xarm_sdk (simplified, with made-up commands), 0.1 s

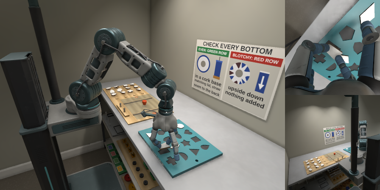R 366 -422 59, -1 0 -100, 100 1 -1, 28, tips 0 -23 157, 97 0 156, 0 23 158, -97 0 156. Base. Camera 25 -924 558, 39 83 -40, 90 -43 -1
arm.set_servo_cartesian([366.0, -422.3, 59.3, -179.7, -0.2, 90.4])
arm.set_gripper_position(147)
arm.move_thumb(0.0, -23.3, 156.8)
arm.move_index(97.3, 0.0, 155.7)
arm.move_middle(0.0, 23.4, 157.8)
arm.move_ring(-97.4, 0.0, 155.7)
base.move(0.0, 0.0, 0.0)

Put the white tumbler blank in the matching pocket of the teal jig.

arm.set_servo_cartesian([365.1, -426.2, 57.4, -180.1, 0.1, 89.8])
arm.set_gripper_position(68)
arm.move_thumb(0.0, -13.9, 152.8)
arm.move_index(97.0, 0.0, 155.9)
arm.move_middle(0.0, 5.8, 149.8)
arm.move_ring(-97.5, 0.0, 155.6)
